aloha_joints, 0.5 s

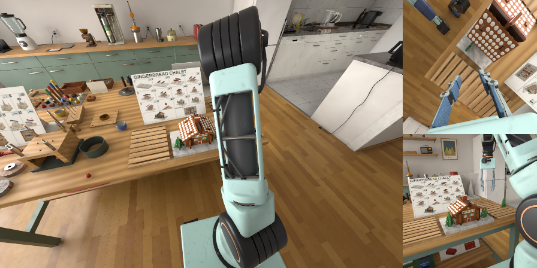R joints -11 30 -40 81 20 77 -2, 539 -146 992, 0 1 -100, 48 88 0, 52. Torso joints 249. Base. Camera -2 118 1387, 68 -15 -72, -21 -98 0
[-0.194, 0.525, -0.707, 1.406, 0.346, 1.339, -0.027, 0.38, 0.249, 0.000, 0.000, 0.000]

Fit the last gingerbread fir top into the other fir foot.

[0.129, 0.721, -0.584, 1.136, 0.387, 1.385, -0.550, 0.38, 0.249, 0.000, 0.000, 0.000]
